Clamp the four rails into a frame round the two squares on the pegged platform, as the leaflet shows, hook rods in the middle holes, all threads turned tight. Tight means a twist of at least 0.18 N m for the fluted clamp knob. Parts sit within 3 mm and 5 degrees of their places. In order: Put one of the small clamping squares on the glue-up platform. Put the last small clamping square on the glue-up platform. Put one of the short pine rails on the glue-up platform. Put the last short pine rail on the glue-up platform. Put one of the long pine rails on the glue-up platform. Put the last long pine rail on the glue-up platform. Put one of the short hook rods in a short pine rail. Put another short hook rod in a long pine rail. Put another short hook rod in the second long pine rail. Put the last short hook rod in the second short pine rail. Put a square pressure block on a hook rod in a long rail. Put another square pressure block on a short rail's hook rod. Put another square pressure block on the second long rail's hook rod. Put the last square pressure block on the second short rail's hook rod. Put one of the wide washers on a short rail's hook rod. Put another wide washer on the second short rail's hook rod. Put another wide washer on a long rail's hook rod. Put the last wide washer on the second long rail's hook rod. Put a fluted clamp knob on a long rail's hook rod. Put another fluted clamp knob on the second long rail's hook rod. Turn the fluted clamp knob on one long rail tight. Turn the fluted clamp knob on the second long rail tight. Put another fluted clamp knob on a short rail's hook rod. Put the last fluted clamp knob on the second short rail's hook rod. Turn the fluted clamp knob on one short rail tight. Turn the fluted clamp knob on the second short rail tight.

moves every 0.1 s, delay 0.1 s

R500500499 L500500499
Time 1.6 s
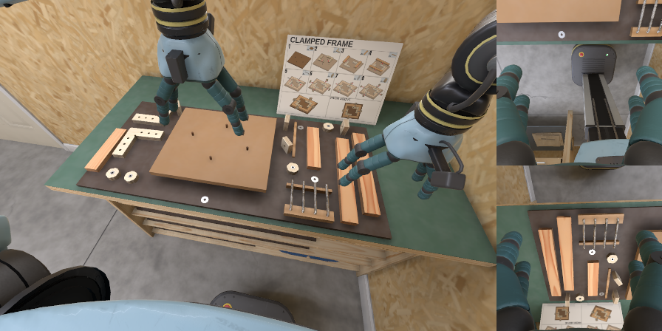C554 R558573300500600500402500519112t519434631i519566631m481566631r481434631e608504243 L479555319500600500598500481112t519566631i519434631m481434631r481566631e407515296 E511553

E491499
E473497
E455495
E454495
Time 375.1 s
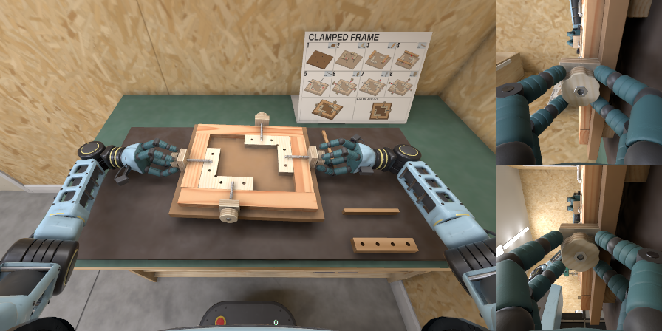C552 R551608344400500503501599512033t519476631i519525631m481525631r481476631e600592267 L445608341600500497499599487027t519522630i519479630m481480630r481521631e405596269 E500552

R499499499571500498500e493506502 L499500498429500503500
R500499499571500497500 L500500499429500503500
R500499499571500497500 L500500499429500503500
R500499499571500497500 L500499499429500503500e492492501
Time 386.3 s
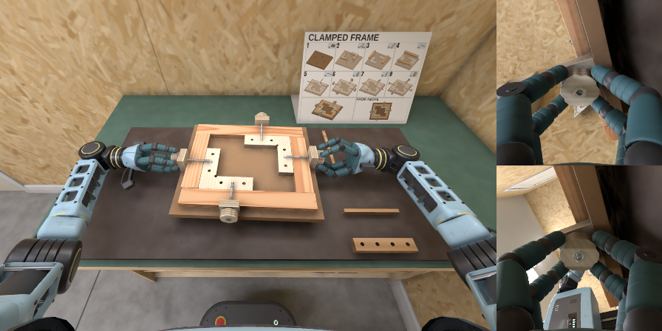C552 R550608344400500503499597475028t519478630i519522631m481519630r481480631e601590267 L446608341600500496501597525025t519521631i519480631m481480631r481521631e407597269 E500552

R500500499571500498500 L500500498430500503500t499503500i500496500r500502500e492494500
R500500498571500497500 L500500498429500503500i500499500m500499500
R499499498571500497500 L500499499429500503500
R499499499571500497500e493506501 L500499499429500503500
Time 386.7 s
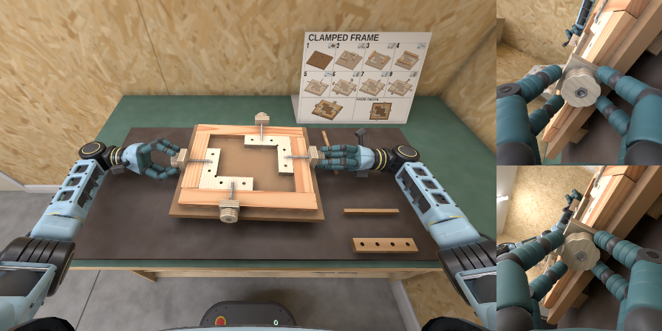C552 R551608344400500503502582557029t519478630i519523630m481521630r481479631e598593267 L446608341600500496498582443034t518525631i519475631m481475631r481525631e404595268 E500552

R499499499571500498500m500502500r500498500 L500499499429500503500
R500499499571500497500 L500500499429500503500
R500499499571500497500r500498500 L500500499429500503500e493493501
R500499499571500497500 L500499499429500503500
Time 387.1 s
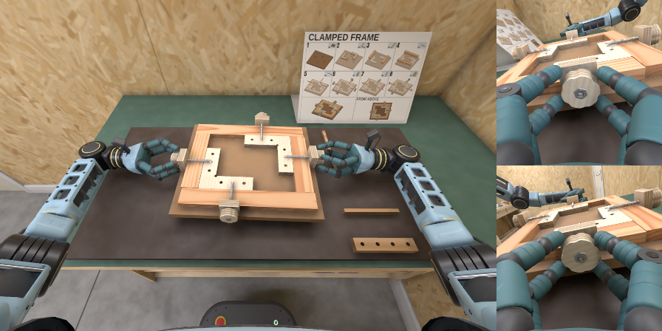C552 R550608344400500503503509600029t519478630i519523630m481522631r481477631e595596267 L446608341600500496496508400034t518525631i519475631m481475631r481525631e402594269 E500552

R500500499571500497500t500499500i500501500m500501500r500499500 L499499499429500503500
R500500499571500497500t500498501r500499500e492503503 L500499498430500503500
R500500499571500497500m500501500 L500499499430500503500
R500499499571500497500i500501501 L500499499430500504500
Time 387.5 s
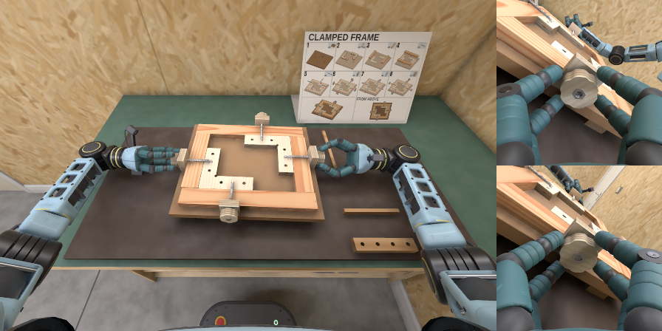C552 R550608344400500504502430571031t519476631i519523630m481523631r481476631e592598267 L446608341600500496497429429034t518525631i519475631m481475631r481525631e400591269 E500552

R500499499571500497500m500501500 L500500499429500504500e493492502
R500499498571499497500 L500500498429500503500
R500499498571499497500 L500499498429499503500
R500499499567500497500t500506500i500494500m500495501r500505500e495501503 L500499499433500503500t500495500i500507500m500506500r500494500
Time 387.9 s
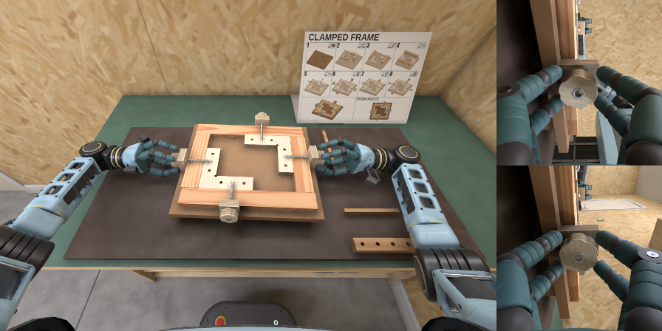C552 R551608344400500503500400492033t519476631i519524631m481524631r481476631e589600267 L446608341600500496500400509034t518525631i519475631m481475631r481525631e397589269 E500552

R499499499547500498500t500510500m500490500r500510500 L500499499453500502500t500498500i500503499m500503499r500498499
Rt500505500i500494500r500507500 Lt500496499i500508498m500508498r500493498
R500499499507500500500t500505500i500494500m500495500 L500499499493500501500t500496500i500506500m500505500r500495500
Rt500502499i500497499m500498499 Li500504501r500497501
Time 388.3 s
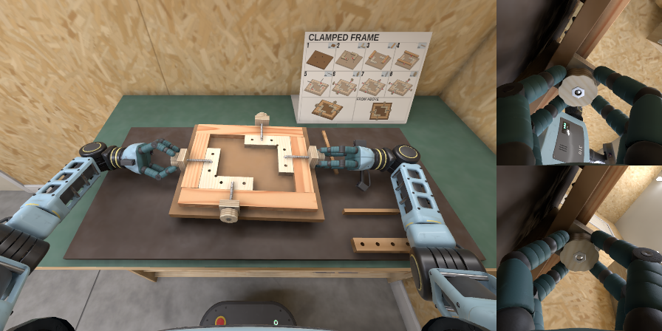C552 R550608343400500503498418443021t519482631i519519632m481518631r481482631e588600267 L446608341600500497502418557025t518521630i519480630m481480630r481520630e396587269 E500552

Rt500506498i500493497m500494497r500507497 Lt500497501i500498501m500500501r500503501
Rt499508497i500489496m500488496r500512496 Lt501500500i500503499m500502499r500498499
Rt499506498i500491497m500491497r500510497 Lt500497499i500509497m500508497r500493498
Lt500494497i500514494m500513495r500487496
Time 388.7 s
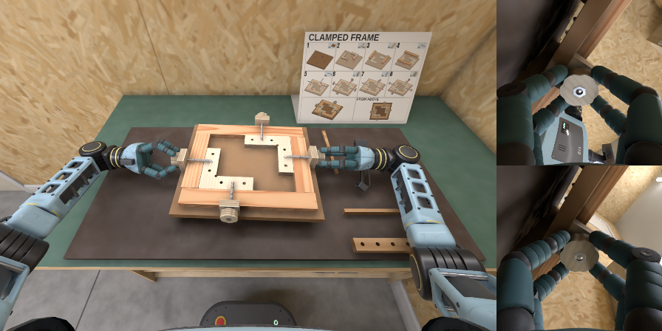C552 R550608344400500503498418443018t519483631i519518631m481517631r481483631e588600267 L446608341600500496502418558022t518519631i519481632m481481631r481520631e396587269 E500552

Rr500508497 Li500511496m500510497r500490497
R500500499496500500500 L501499498504500500500t500495498
R500500499476500501500 L500499498524500499500i500509497
R500499499453500502500 L500500499547500498500
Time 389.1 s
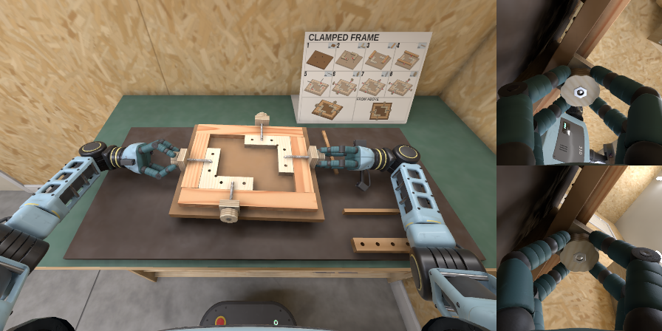C552 R550608344400500503498417444018t519483631i519517631m481517631r481483631e588600267 L446608341600500496502418557018t519518630i519484630m481484630r481518630e396587269 E500552

R500499499437500502500 L501500499564500497500m500509497e506505501
R500499498431500503500t500507498i500490497m500489497r500510497 L501500499570500497500t500494498i500511496m500510496r500489496
R500500498429500503500t500508497i500489496m500488495r500511496 L501499499571500497500
R500500499429500503500i500488496m500487495r500512496e509494500 L500499499571500496500
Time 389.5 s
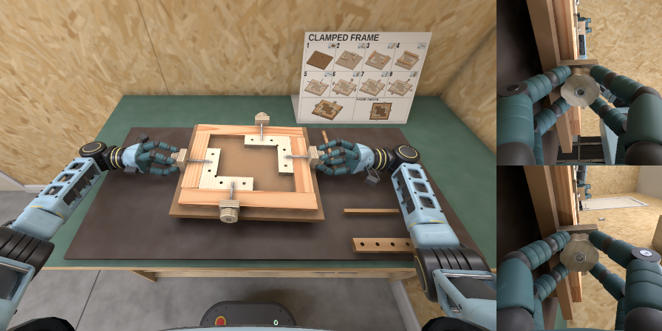C552 R550608344400500503500400507018t519483631i519517631m481517631r481483631e590599267 L446608341600500496500400494018t519518630i519484630m481484630r481518630e397589269 E500552

R500499499429500503500 L500499499571500496500
R501499499429500503500 L500499499571500496500
R500499498429500503500 L500499499571500497500e506505500
R500499498429500503500 L500499499571500497500
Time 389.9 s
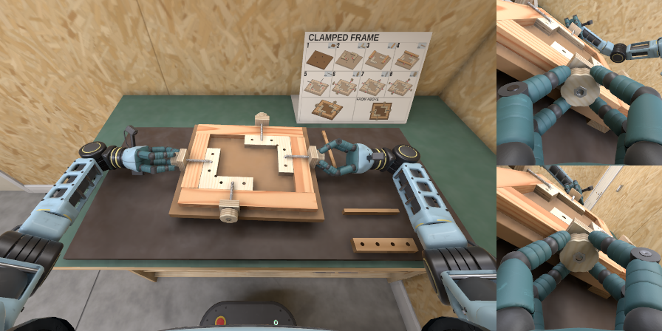C552 R550608344400500503503450587017t519484631i519517631m481517631r481483631e593598267 L446608341600500496497450414018t519518630i519484630m481485630r481517630e400592269 E500552

R500499499429500503500 L500499498571500497500
R500500499429500503500 L500499499571500497500
R500500499429500503500e508491502 L500499499571500497500
R500500499429500503500 L500499499571500497500
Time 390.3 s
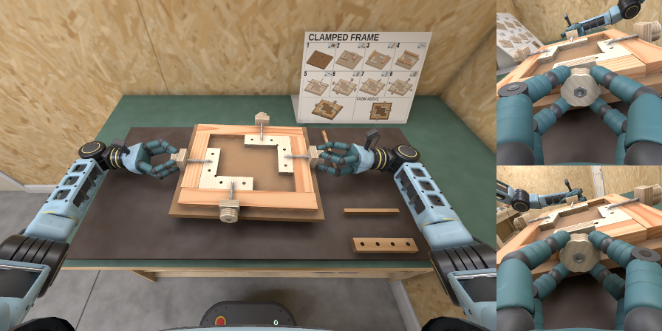C552 R550608344400500503503535594017t519484630i519517631m481517631r481483631e595596267 L446608341600500496497534406018t519518630i519484630m481485630r481518630e402594268 E500552

R500499499430500503500 L500499498571500497500
R500499498429500503500 L500500499571500497500e506503502
R500499498429500503500 L500500499571500497500
R500499498429500503500 L500499499571500497500
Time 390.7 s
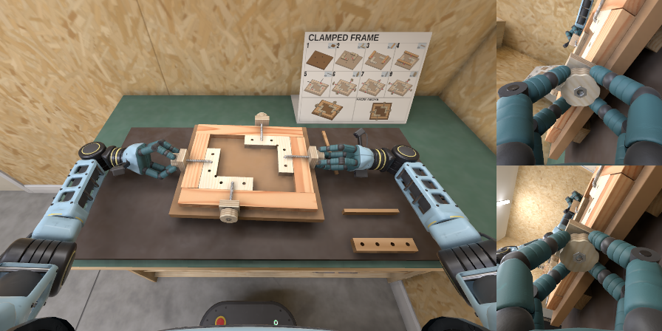C552 R550608344400500503501594534017t519484630i519517631m481517631r481483631e598593267 L446608341600500497499594465018t519518630i519484630m481485630r481518630e405596268 E500552

R500499499429500503500 L500499499571500497500
R500499499433499502500e507490504 L500499499567500497500
R500499499454499502500 L500499499547500498500
R500499499477500501500 L500499499524500499500
